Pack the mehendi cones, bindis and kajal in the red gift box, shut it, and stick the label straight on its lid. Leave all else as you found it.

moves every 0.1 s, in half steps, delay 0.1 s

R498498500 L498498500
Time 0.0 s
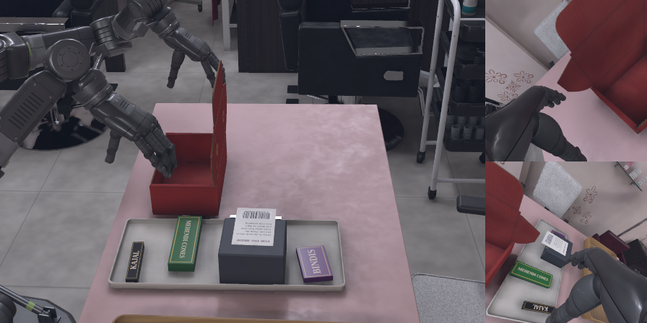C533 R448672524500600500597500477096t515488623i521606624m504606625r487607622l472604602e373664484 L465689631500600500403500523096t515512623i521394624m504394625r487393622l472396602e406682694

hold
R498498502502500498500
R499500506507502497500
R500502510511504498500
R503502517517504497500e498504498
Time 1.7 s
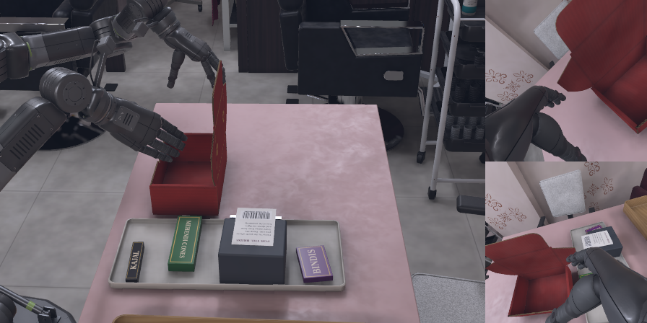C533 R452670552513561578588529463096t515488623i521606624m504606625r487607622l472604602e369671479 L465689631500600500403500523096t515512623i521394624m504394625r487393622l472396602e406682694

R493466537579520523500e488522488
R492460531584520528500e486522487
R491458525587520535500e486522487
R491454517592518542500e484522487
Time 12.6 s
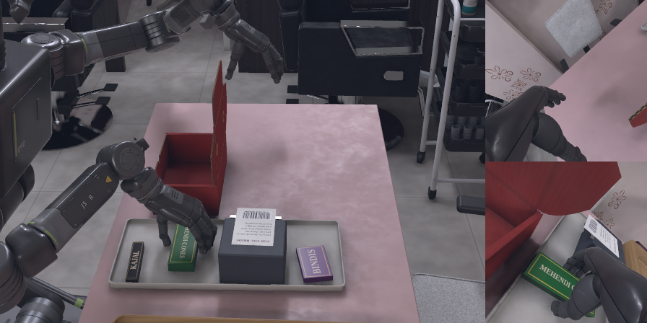C533 R465723529500600500600500495058t515510625i521584626m504584625r488584622l472584609e392691468 L500689642500600500401500517096t515512623i521394624m504394625r487393622l472396602e437682700

Rt500504500i500495500m500495500r500495500l500494500
Rt500504500i500495500m500495500r500495500l500494500
Rt500504500i500495500m500495500r500495500l500494500
Rt500504500i500495500m500495500r500495500l500494500
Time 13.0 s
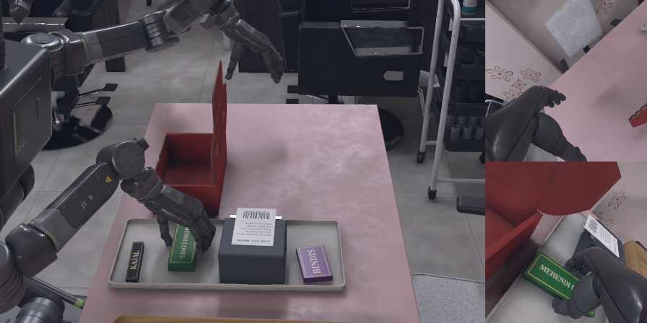C533 R465723529500600500600500495049t515514625i521579626m504578625r488578622l472577609e392691468 L500689642500600500401500517096t515512623i521394624m504394625r487393622l472396602e437682700

Rt500499500i500494500m500499500r500495500l500494500
Rt500503500i500499500r500499500l501500500
Rt500510499i500497500m500499500r500499500
Rt500516498i500495499m500497499r500499500
hold
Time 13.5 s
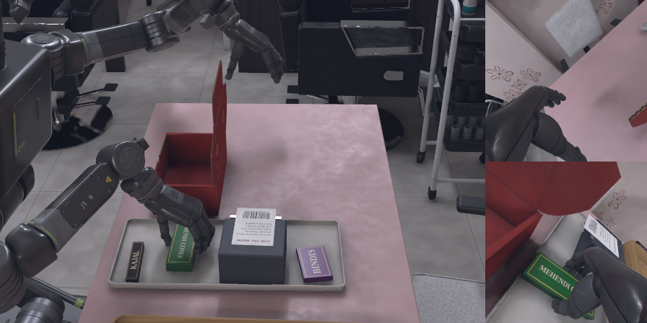C533 R465722528500600500600500495046t515515625i521576626m504577625r487576622l473574609e392691468 L500688642500600500401500517096t515512623i521394624m504394625r487393622l472396602e437682700

Rt500515498i500492499m500495499r500497499l500498500
hold
Ri500492499m500495499
Rr500498500
hold
hold
R498496500
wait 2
R498476500
R498454500
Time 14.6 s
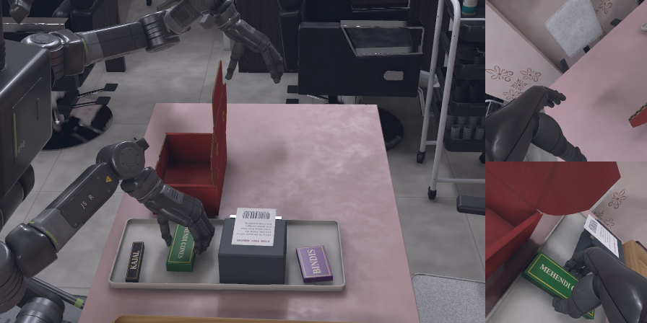C533 R465722528500600500600500495045t515516625i521576626m504576625r487575622l473572609e392691468 L500689642500600500401500517096t515512623i521394624m504394625r487393622l472396602e437682700

R500428502e514466503
R498410502
R484402507
R466410516
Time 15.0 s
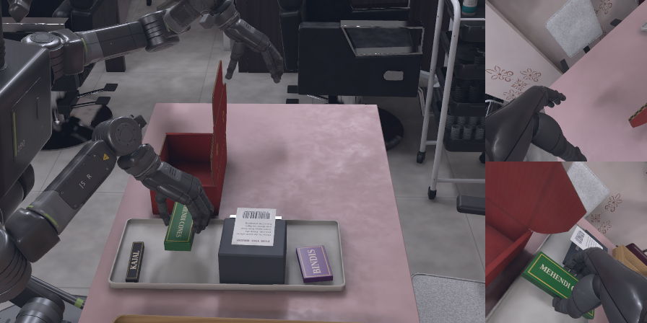C533 R465707529500600500600500495045t515516625i521576626m504576625r487575622l473572609e395685469 L500688642500600500401500517096t515512623i521394624m504394625r487393622l472396602e436682700

R444436536500502500500
R434468559
R452492583
R481498600e575480557
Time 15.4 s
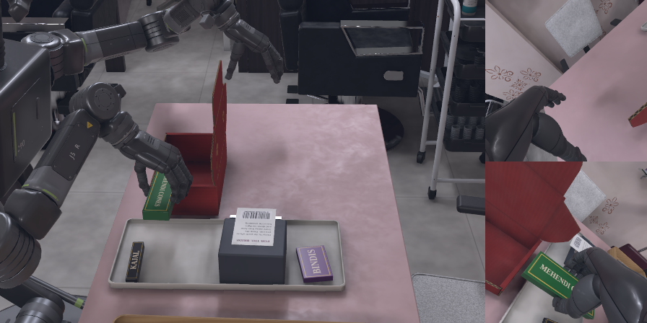C533 R454697538500600500600500494045t515516625i521576626m504576625r487575622l473572609e399679471 L500688642500600500401500517096t515512623i521394624m504394625r487393622l472396602e436682700

R500502608e579462568
R504500611e573446575
R502500610e568446582
R500498608e559448584
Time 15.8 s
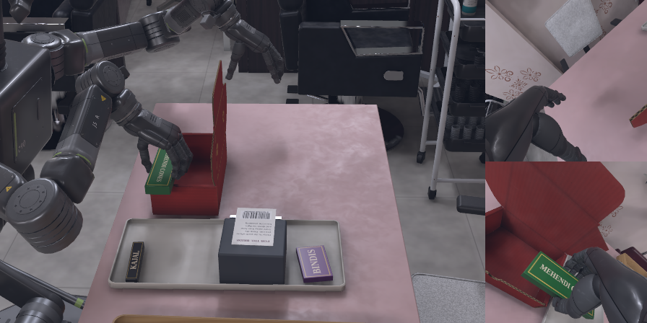C533 R454697560500600500600500494045t515516625i521576626m504576625r487575622l473572609e414672484 L500689642500600500401500517096t515512623i521394624m504394625r487393622l472396602e437682700

R500500598e548452582
R502500586e540468579
R502500565e531484565
R499498547
